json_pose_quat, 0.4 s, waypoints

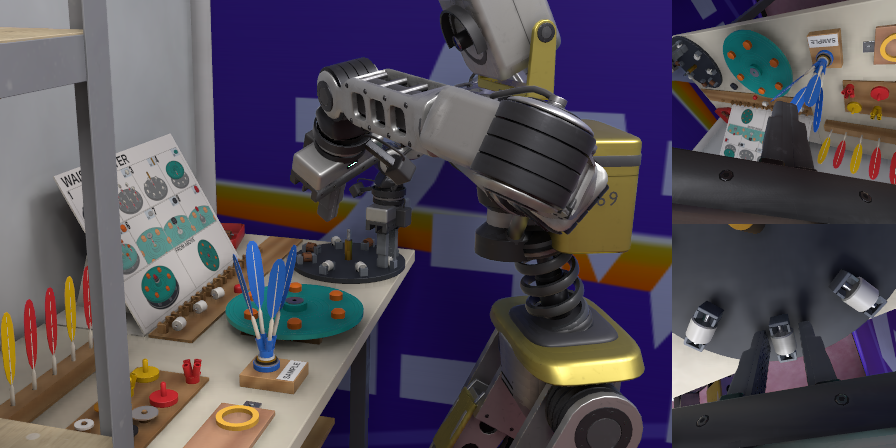R 131 -468 28, 0 0 -100, -57 -82 0, 28. L 310 99 291, 6 -57 -82, 77 55 -33, 0. Base. Camera 416 1164 582, -10 -95 -28, -99 11 1
{"right": {"position": [0.131, -0.468, 0.028], "rotation": [0.001, -0.954, 0.300, -0.001], "gripper": 0.028}, "left": {"position": [0.310, 0.099, 0.291], "rotation": [0.152, 0.397, 0.867, -0.259], "gripper": 0.000}, "base": [0.000, 0.000, 0.000]}

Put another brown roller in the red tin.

{"right": {"position": [0.138, -0.473, 0.064]}, "left": {"position": [0.310, 0.098, 0.291], "rotation": [0.151, 0.398, 0.867, -0.257]}, "base": [0.000, 0.000, 0.001]}
